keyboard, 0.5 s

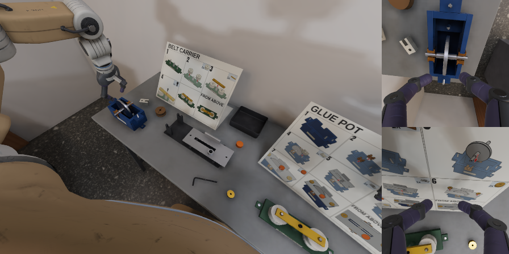R 525 425 65, 25 94 24, 68 0 -73, 39, tips 0 -28 146, 0 28 146. L -328 431 510, -17 97 19, -50 9 -86, 42, tips 0 30 146, 0 -29 147. Base. Head 23 53. Camera 1442, 0 80 60, 100 0 0

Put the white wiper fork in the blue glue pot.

L> r4 s1 q1 l1 B 0 0 -0.1
